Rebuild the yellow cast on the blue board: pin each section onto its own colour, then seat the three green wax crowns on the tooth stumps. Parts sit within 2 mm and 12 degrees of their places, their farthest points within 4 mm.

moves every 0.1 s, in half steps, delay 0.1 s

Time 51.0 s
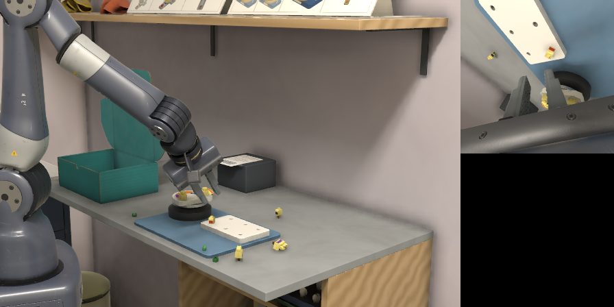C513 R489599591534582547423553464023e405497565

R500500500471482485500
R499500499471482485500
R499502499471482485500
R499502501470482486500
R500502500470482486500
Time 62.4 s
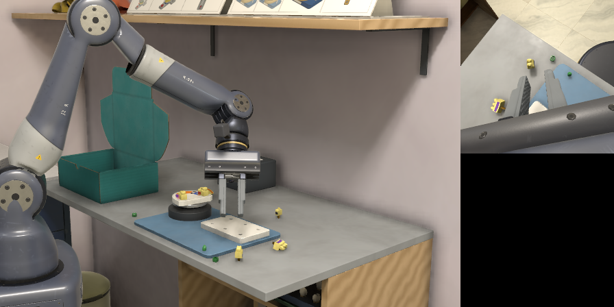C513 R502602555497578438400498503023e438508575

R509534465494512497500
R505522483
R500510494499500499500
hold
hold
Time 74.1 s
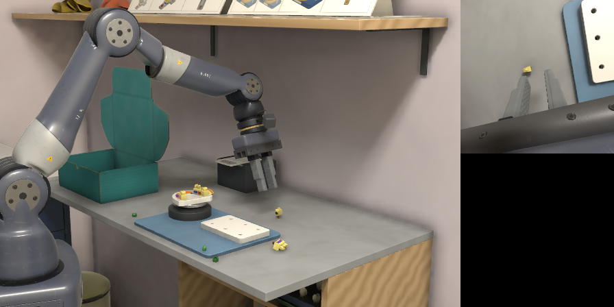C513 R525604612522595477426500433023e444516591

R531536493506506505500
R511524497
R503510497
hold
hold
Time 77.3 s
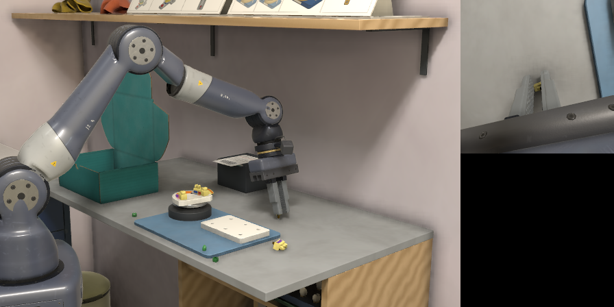C513 R530614612518596478424500435013e450521592

R478448504510504495500
R461430505516506491500
R445430507523508486500
R437442510527508484500
R433454512530510484500
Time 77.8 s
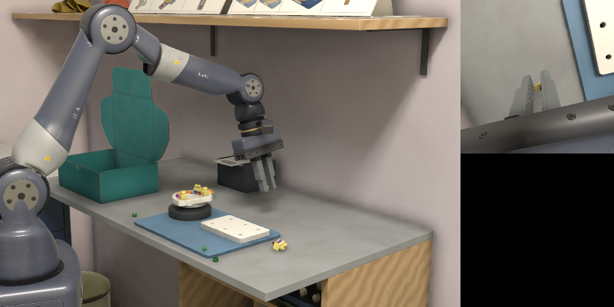C513 R519599614527596493422518440013e434508585

R426460514532512488500
R427468512527512497500
R434476511523514504500
R459488506522532509500
R485496502522554509500
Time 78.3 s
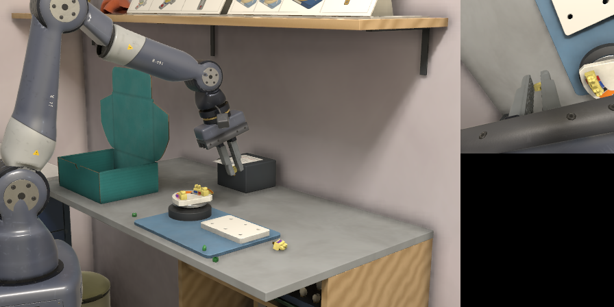C513 R502592617531594512414533461013e416500576

R499502499523574510500
R501500499528586511500
R501498499529590513500
R500498500528590511500
R499500499528592511500
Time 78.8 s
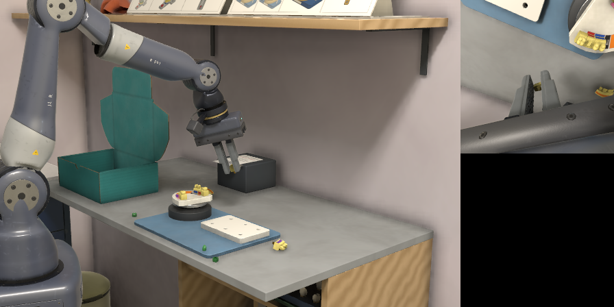C513 R502592617530595512412523541013e416500576

R499500499529592513500
R499500499529592513500
R499500499529592513500
R500498500530592511500
R501498499529590510500
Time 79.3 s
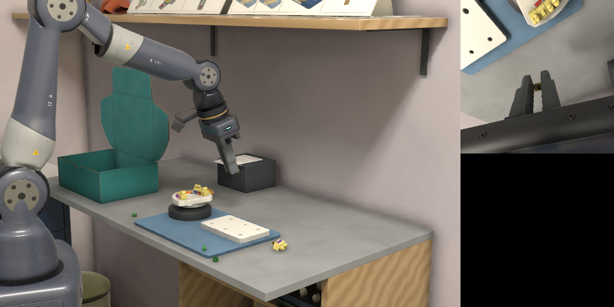C513 R501592617530595512474496596013e416500576

R500500497526580510500
R496500499520566510500
R476494503515542513500
R456490507511520518500
R447490509508510524500
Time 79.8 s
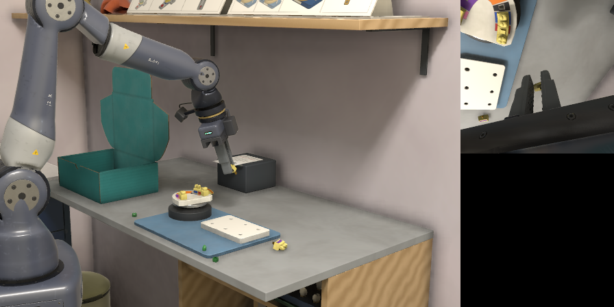C513 R497591618525596514526480595013e414499576

R445492510506508529500
R451496510500508533500
R455498508498506533500
R458500508498506533500
R461500505498506533500
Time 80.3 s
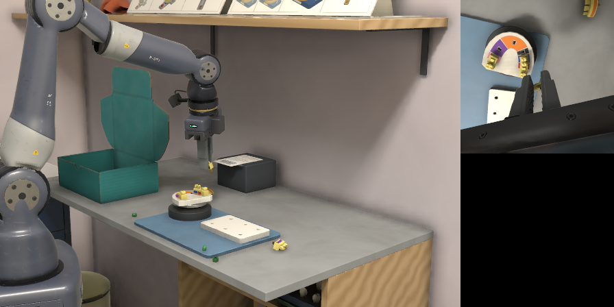C513 R484590621498599513537488592013e416500577

R462502506498504533500
R465506506496504531500
R473524503497504521500
R486540501499502510500
R493536499
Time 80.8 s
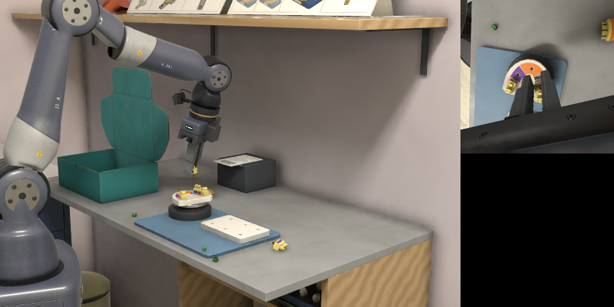C513 R476595622476596511542500591013e423503580

R497524497
R499512499500502500500
hold
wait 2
R500500497
R500504497500498500500
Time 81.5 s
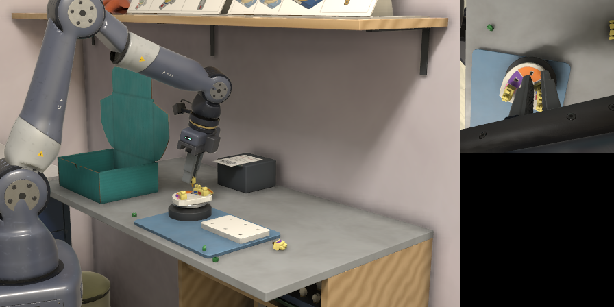C513 R476599622476596511543500590013e424503581

R500506497
R501506499
R501504499
R499502499
R499504499
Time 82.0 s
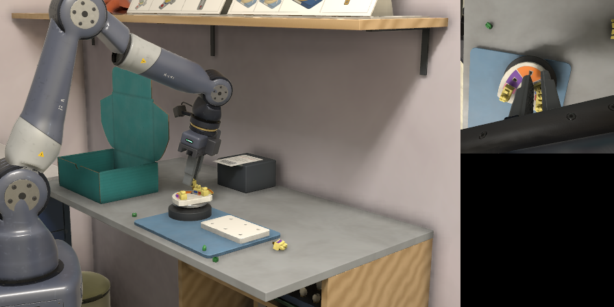C513 R476601622476596511542500591013e425504582

R499506499
R500506497
R500504497
R501504499
hold
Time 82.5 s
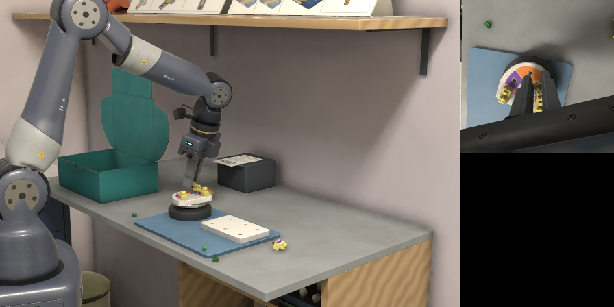C513 R476602622476596511542500591013e426504582

R500502497
hold
R499500499
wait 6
R500506500500500500490
R500512500
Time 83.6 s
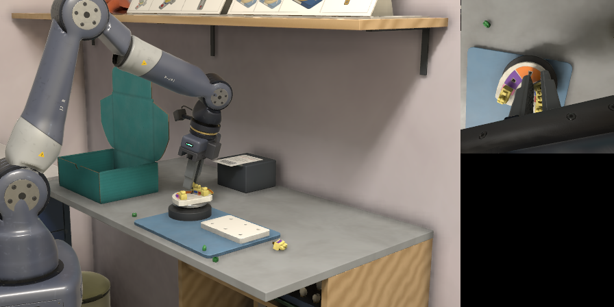C513 R476603622476596511542500591013e426504582

R499514499
R499512499
R500512500
R500512500
R499512499
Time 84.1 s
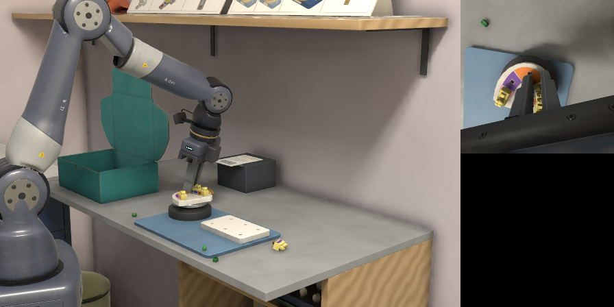C513 R476605622476596511542500591013e427505583

hold
R500504500
R500498500
hold
hold
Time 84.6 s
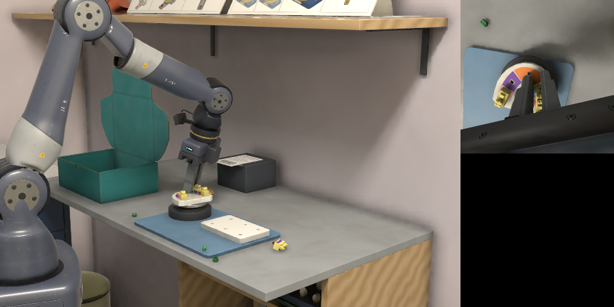C513 R476605622475596511542501591013e427505583

R500498500501500499510
R501498499501500499506
hold
R499498499
hold
hold
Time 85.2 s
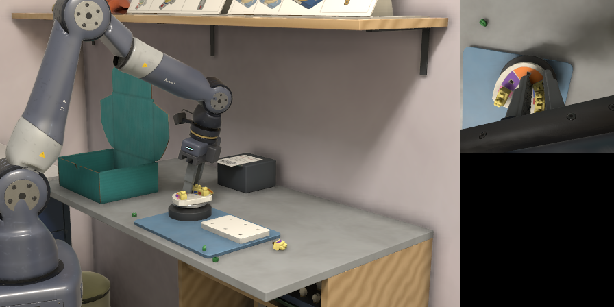C513 R476605622476596511542500591019e427504582

hold
R500486497
R500472497
R503450494500498500500
R509438487501496501512
R531452463507486501500
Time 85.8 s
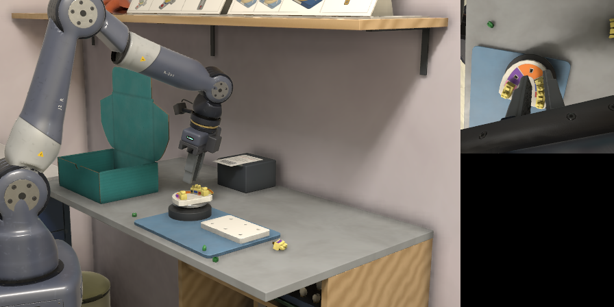C513 R477595621476596511541500591023e424503580

R550478438511476502500
R560496427513472504500
R561502426513472504500
R560506427513472501500
R558508429513474501500
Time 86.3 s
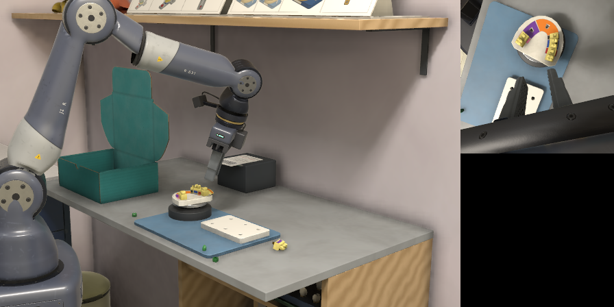C513 R493593603470594516518489598031e434507575

R550508435513476501500
R541508448511476499500
R523504472512464495500
R507500490519448490500
R499500499526432486500
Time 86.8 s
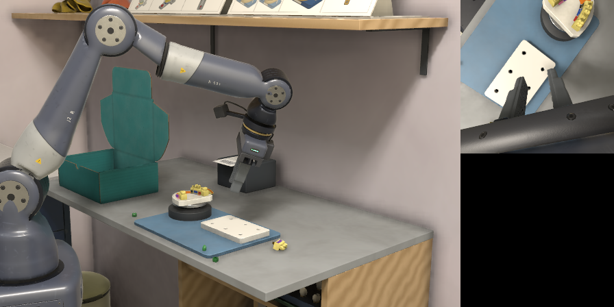C513 R502594592466592518485476596031e443511572

R497500500529422483500
R497498500530416481500
R499498499530414481500
R499498499530414481500
R499500499532416483500
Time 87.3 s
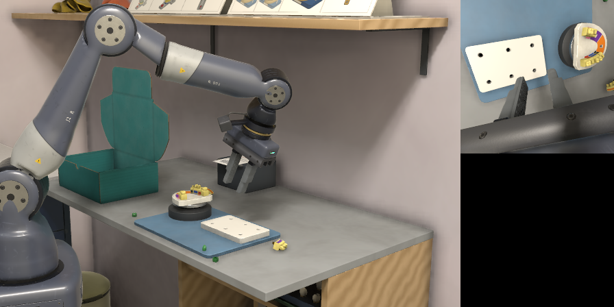C513 R502594592467593518421462548031e443511572

R499500499530416484500
R499500499529416483500
R499498501530416481500
R499498499532416483500
R499498499527424484500
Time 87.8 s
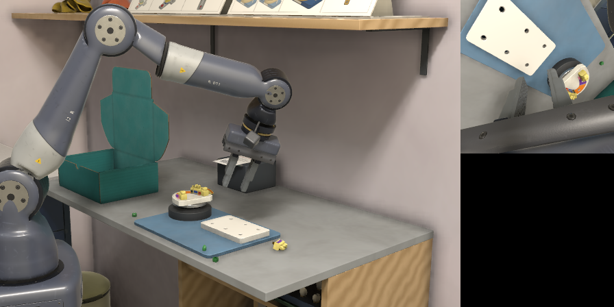C513 R501594592467593518409474467031e443511572

R503500494522438487500
R519504476518458492500
R537512453515472498500
R553520435514474502500
R561526426516472501500
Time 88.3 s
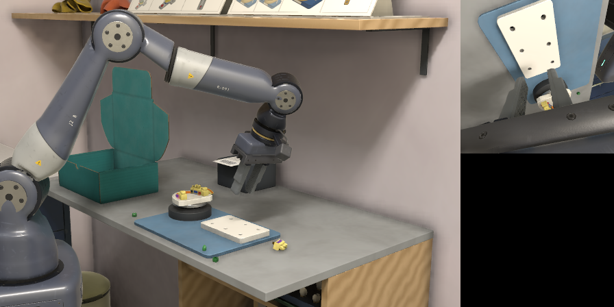C513 R509597583464591520429487431031e451516568

R561536423517472499500
R557542428517476499500
R546550439514480499500
R533550457508484500500
R520540475504490498500
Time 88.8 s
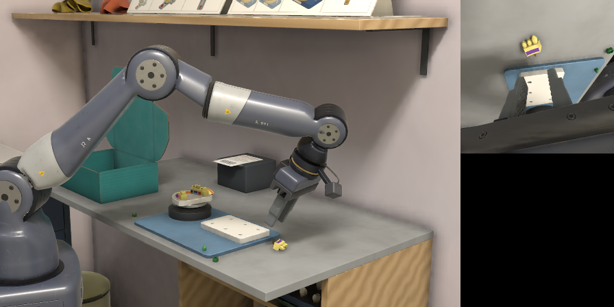C513 R523609566459588524446497416031e467533559

R508526488503496500500
R500510497
hold
hold
hold
